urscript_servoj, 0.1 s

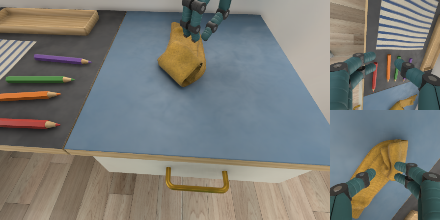R joints 63 57 -57 90 97 -78 -72, 463 -185 852, -15 35 -92, -35 85 38, 33, tips 0 -25 146, 12 24 146, -12 24 146. L joints 55 97 -63 135 -121 50 53, 401 310 906, 45 -12 -88, 85 -23 47, 32, tips 0 25 145, 12 -24 146, -12 -24 146. Torso joints 478. Base. Head -17 54. Camera 178 -22 1021, 56 -17 -81, -30 -96 0
servoj([1.1051, 0.9961, -0.9900, 1.5643, 1.6907, -1.3671, -1.2598]) # right
rq_move(189) # right
set_thumb([0.000, -0.025, 0.146]) # right
set_index([0.012, 0.024, 0.146]) # right
set_middle([-0.012, 0.024, 0.146]) # right
servoj([0.9569, 1.6873, -1.0983, 2.3625, -2.1127, 0.8746, 0.9165]) # left
rq_move(190) # left
set_thumb([0.000, 0.025, 0.145]) # left
set_index([0.012, -0.024, 0.146]) # left
set_middle([-0.012, -0.024, 0.146]) # left
set_torso([0.478])
set_base([0.000, 0.000, 0.0000])
set_head([-0.3003, 0.9402])

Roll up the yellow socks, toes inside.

servoj([1.1941, 0.9845, -1.0611, 1.6967, 1.5316, -1.4179, -1.0482]) # right
set_thumb([0.000, -0.025, 0.145]) # right
set_thumb([0.000, 0.026, 0.145]) # left
set_index([0.012, -0.025, 0.147]) # left
